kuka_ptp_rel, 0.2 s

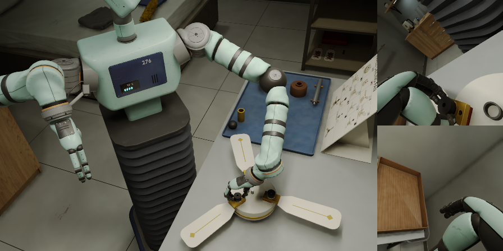R joints 99 79 -64 109 118 -101 85, 471 -240 1336, 0 0 -100, 100 0 0, 81, tips 13 -10 103, 18 89 104, 3 90 105. L joints 59 50 -80 75 140 -70 -73, 438 185 903, -1 1 -100, 35 94 0, 27, tips 13 -19 104, 18 -59 105, 3 -59 105. Torso joints 372. Base. Camera 1104 -167 1938, -71 22 -67, 38 92 -10

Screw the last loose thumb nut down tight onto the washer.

R: PTP_REL {A1 0.02, A2 -0.05, A3 -0.01, A4 -0.08, A5 0.00, A6 -0.02, A7 -0.03}
L: PTP_REL {A1 -1.37, A2 5.56, A3 -2.00, A4 9.47, A5 -10.20, A6 19.20, A7 14.62}
L: GRIP(21.5)
L: SET_thumb({thumb_x 0.1, thumb_y -1.0, thumb_z 0.0})
L: SET_index({index_x 0.0, index_y 2.7, index_z 0.3})
L: SET_middle({middle_x 0.0, middle_y 3.1, middle_z 0.0})
